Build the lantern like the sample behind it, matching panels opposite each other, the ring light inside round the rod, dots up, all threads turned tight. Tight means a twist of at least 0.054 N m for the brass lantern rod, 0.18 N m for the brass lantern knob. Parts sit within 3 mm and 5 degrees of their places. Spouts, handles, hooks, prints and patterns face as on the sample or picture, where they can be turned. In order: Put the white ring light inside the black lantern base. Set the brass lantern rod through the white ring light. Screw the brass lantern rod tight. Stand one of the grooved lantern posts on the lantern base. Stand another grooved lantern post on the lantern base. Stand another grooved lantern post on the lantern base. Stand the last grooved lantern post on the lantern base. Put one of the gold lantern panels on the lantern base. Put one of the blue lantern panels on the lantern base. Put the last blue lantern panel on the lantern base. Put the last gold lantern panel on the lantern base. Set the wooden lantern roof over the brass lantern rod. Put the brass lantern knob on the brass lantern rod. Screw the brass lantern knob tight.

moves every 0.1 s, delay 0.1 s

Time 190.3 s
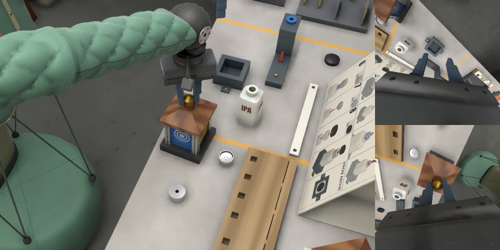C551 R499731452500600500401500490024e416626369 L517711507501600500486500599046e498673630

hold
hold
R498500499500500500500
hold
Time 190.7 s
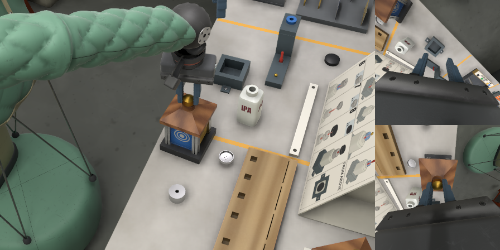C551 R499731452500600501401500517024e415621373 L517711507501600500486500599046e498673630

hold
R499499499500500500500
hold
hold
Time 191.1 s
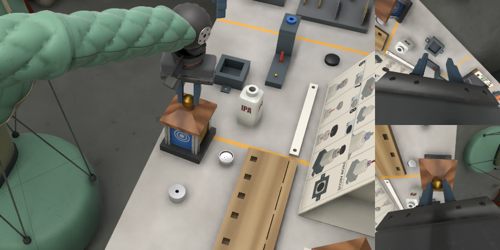C551 R499731452500600501402500518024e415621373 L517711507501600500486500599046e498673630

hold
R499499499500500500500
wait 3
R499499499500499500510
R498499499500495500500
R498500500499488500500
R498499500499472500500
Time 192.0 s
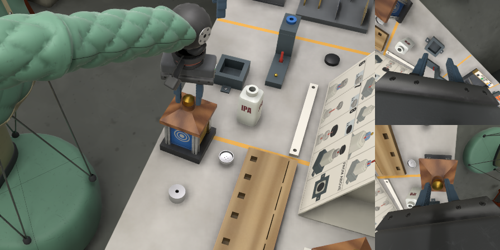C551 R499731452500600500401500512034e415622372 L517711506501600500486500599046e498673630

R499499500500456500500
R499499499500449500500
R499499499500448500500e512528483
R498498500500448500500
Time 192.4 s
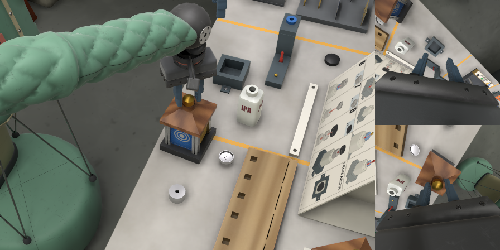C551 R499731451500600500414500449034e418633364 L517711506501600500486500599046e498673630

R498498500500447500500
R499499500500447500500e511527487
R499500499500447500500
R499499499500447500500e510525490
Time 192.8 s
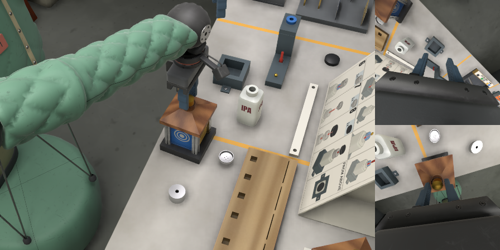C551 R499731452500600500476500403034e421643357 L517711507501600500486500599046e497673630

R499499500500447500500
R499498500500447500500
R498499499500448500500e509522494
R498499499500447500500
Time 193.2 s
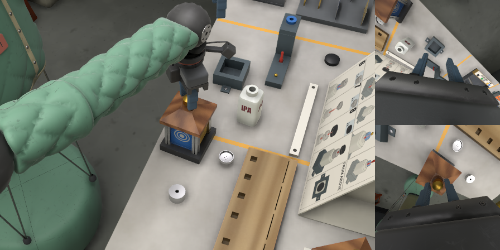C551 R499731452500600500554500416034e423652353 L517711506501600500486500599046e497673630

R499498500500448500500
R499499500500447500500e509521496
R499499500500448500500
R499499499499447500500e508519496
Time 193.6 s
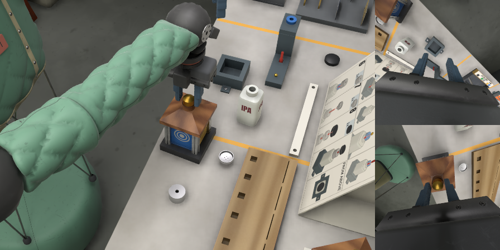C551 R499731452500600500598500479034e425660350 L517711506501600500486500599046e497673630

R499498499500447500500
R498498500500447500500e508520497
R499499499500448500500
R499499500499447500500e507517498
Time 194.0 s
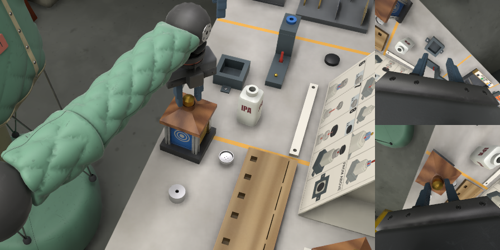C551 R499731452500600500588499548034e426665349 L517711506501600500486500599046e497673630

R499499500499447501500
R498499500500447501500e507516499
R499499500500448500500
R499499499500447500500e506516499
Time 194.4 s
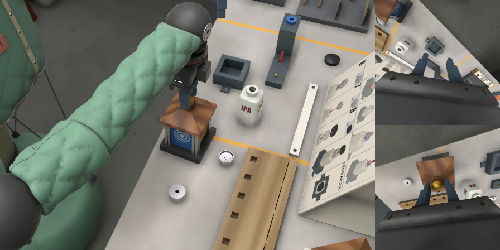C551 R499731452500600500517500599034e429673347 L517711507501600500486501599046e497673630

R498499499500452500500
R499498500500469500500
R499498500
hold
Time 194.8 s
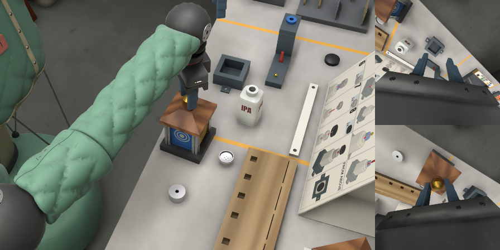C551 R499731452500600500461500592034e429676347 L517711506501600500486500599046e497673630

hold
R499499499500504500466
R499500499500511500500
R498500499500527500500e501496502
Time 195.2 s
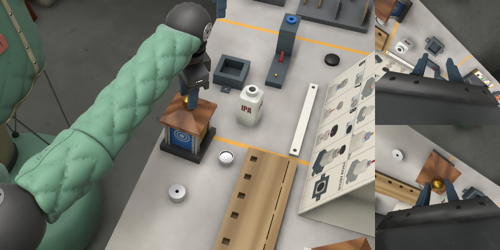C551 R499731452500600500465500594025e429676347 L517711506501600500486500599046e497673630

R498500500500544499500
R498500500500551499500e500490504
R498501500500552500500
R498501500501553500500e500490504
